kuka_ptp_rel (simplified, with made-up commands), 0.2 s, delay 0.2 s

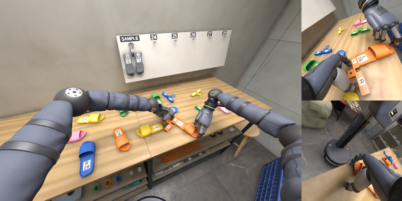R joints 65 58 -73 79 112 -101 -123, 458 -345 15, 4 7 -100, -79 61 1, 63, tips 14 12 124, 25 84 125, 16 96 125, -10 40 66, -21 39 59. L joints 94 0 -118 76 91 -25 38, 532 -170 18, -18 -18 -97, -69 72 0, 61, tips 12 -10 124, 17 -86 125, 5 -86 125, -10 -40 66, -21 -39 60. Torso joints 672. Base. Head -6 40. Camera 133 -8 543, 76 -8 -64, -10 -99 0

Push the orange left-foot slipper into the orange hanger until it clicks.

R: PTP_REL {A1 -0.69, A2 1.99, A3 0.30, A4 1.27, A5 0.22, A6 -0.04, A7 -0.81}
R: GRIP(40.1)
R: SET_ring({ring_x 0.1, ring_y -0.1, ring_z -2.5})
R: SET_little({little_x 0.5, little_y 0.5, little_z -1.5})
L: PTP_REL {A1 0.08, A2 -0.08, A3 -0.06, A4 0.05, A5 -0.11, A6 0.02, A7 0.22}
L: GRIP(60.4)
L: SET_thumb({thumb_x 1.6, thumb_y 0.4, thumb_z -0.2})
L: SET_index({index_x 1.8, index_y 0.7, index_z 0.3})
SET_base({forward 0.0, left 0.0, turn_left 0.05})
